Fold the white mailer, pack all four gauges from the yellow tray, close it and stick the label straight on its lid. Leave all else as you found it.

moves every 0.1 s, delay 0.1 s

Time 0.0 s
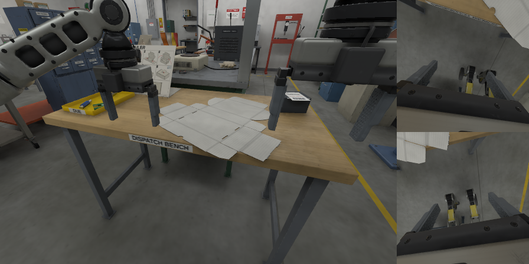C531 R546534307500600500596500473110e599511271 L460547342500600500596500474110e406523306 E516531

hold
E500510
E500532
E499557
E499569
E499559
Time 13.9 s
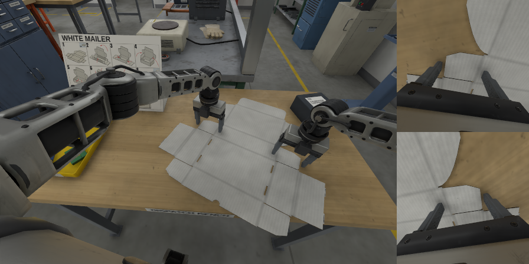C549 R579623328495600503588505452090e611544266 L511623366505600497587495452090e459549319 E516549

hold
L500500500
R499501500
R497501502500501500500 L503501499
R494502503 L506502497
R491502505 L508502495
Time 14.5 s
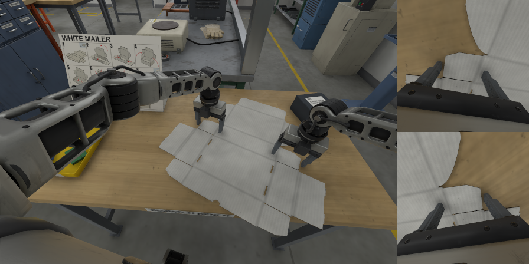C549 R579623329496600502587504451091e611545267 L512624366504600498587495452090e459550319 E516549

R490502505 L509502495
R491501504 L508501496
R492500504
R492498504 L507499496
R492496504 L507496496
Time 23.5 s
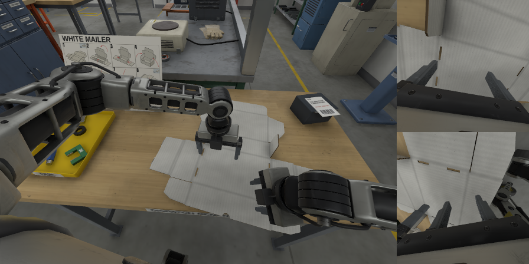C549 R538614289490594533498533406056e614559254 L518617327506600499597494476110e445548320 E516549

R480515472501526501500 L508506491501502505500
R488513484504515501500 L504504494
R496509495505505501500 L502502497500501502500
R499507501505500500500e501500500 L501501498
R500506502505499500500e501488511 L502501498
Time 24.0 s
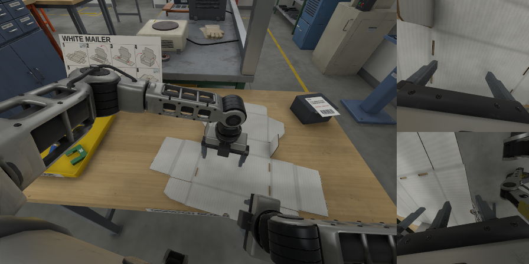C549 R533620281497591541475539411056e606570255 L521619324500600500596500474110e450548320 E516549

R497506502505498501500e499478523 L502501498501500501500
R489505500505498503500e487462546 L502502498
R494506500505499502500e471442564 L501501499500500501500
R508506502504500498500e472442553 L500501500
R512504503e485467524
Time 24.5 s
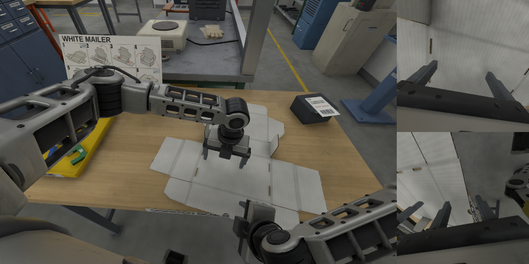C549 R532623282495587549477547415056e598548277 L521620323498600500596502474110e452549320 E516549

hold
hold
hold
L500500500
L500501500
R501500501 L500506499
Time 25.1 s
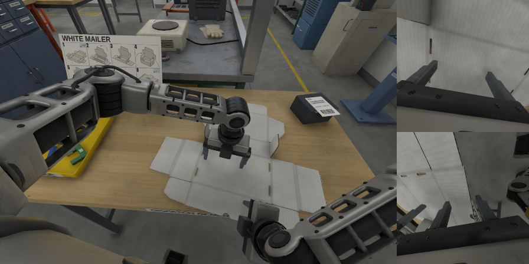C549 R533623282495587549477547415056e597546279 L522620323498600500596502474110e452549320 E516549

R502500503 L500512499
R502500505 L500513499
R501500505 L500512499
R501499505 L500510500
R502500505 L500512500
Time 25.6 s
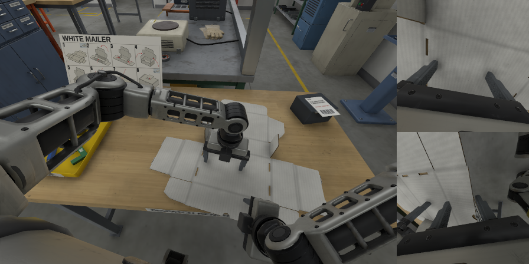C549 R534623285496587549477547415056e598544279 L522624323500600500596500474109e452551320 E516549

R502499505
R502496505
R501492505
R501489505
R502484506
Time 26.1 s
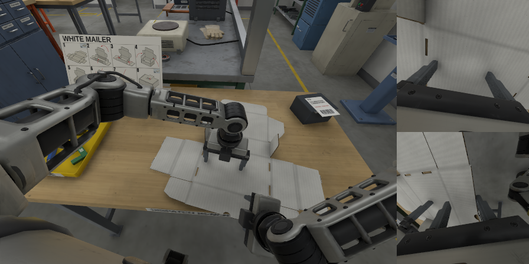C549 R534620286495587548477546414056e599542279 L522624323500600500596500474109e452551320 E516549

R502479508
R503477513497499503500e511472494
R504478517493499506500
R505480523492497511500e532473473
R506483526492496515500e535479464
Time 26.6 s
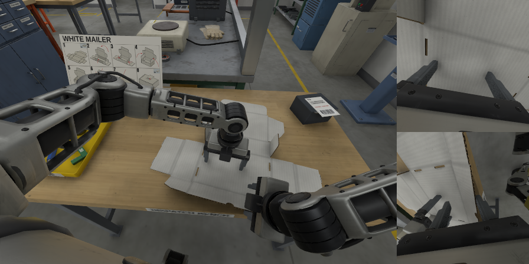C549 R535610291487591540476536410057e608529273 L522624323500600500597500474109e453551320 E516549

R509488529492495517500e531484464
R511493530491496518500e522491470
R511498531492497518500e515496479
R510503530493498518500e509507487 Le503505498
R509508528495499515500e505514493
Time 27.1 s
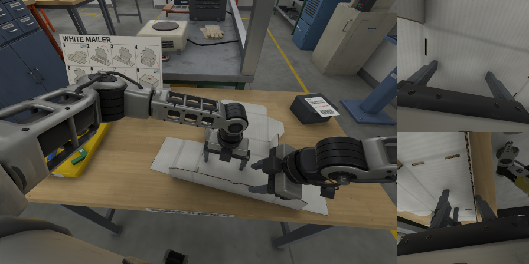C549 R540607305456587523474512404056e618526260 L522624323500600501597500474109e453551320 E516549

R508512526497499511500
R507515522499499506500
R506517518
R505517513
R504518510
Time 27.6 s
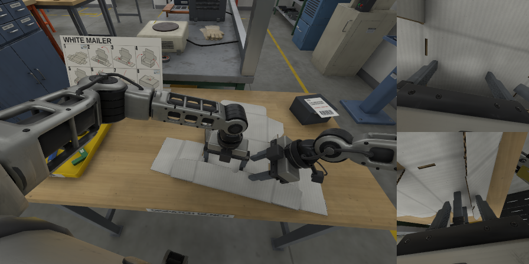C549 R542614314445582519474506403057e618534261 L522625324500600501597500474109e453552320 E516549

R504521509501501499500
R505523509
R506521509
R506519508503501497500
hold
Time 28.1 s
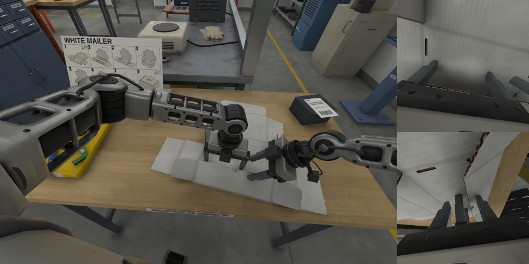C549 R542617316444581517475503403057e617537262 L523625324500600501597500474109e453552320 E516549

hold
hold
hold
hold
hold
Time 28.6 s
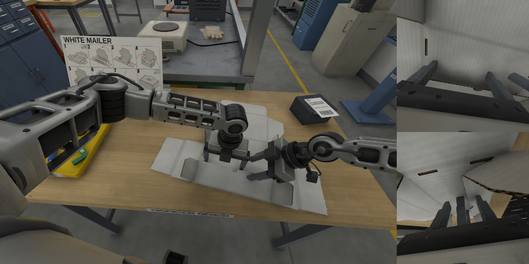C549 R542618316444581519474504404057e617538262 L523625324500600501597500474109e453552320 E516549

R504508504
hold
hold
hold
R508487504
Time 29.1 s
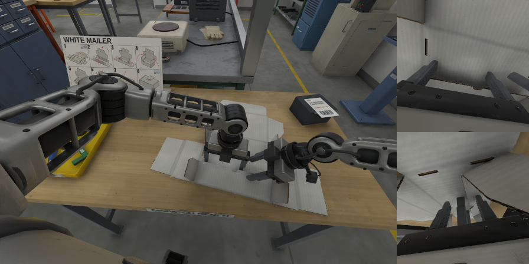C549 R542618316445581519474505404057e617538262 L522625324500600501597500474109e453552320 E516549

R513468504502499497497
R517465506503491496497
R518475505503481494497
R516489504503472492500
R513498504504467490497
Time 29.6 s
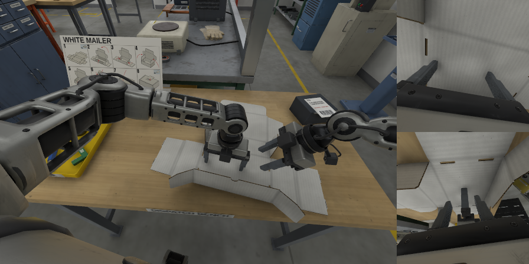C549 R550605318448585510499511401051e619532259 L522625323500600500597500474109e453552320 E516549

R512504504504465489500e487497520
R512506504504465489497e485496521 Le503503500
R512506504503465490500
R512505505504465490497
R512506505504465489500
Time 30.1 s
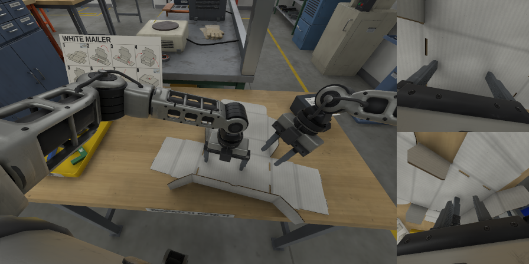C549 R556606319467594488561512422042e611530269 L522624323500600500597500474109e453551320 E516549

R512506506504465489497
R512506507504465489500
R512507510504467490497
R515510524502477493500e479502518
R518514537501488496497e474510521
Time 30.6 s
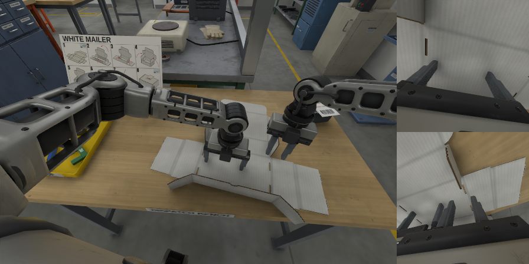C549 R563610326493598483595501470036e602530278 L522624323500600501597500474109e453550320 E516549

R516515541501495498500e472515520
R512513536500498500497
R506507522
R502503508501501500497
hold
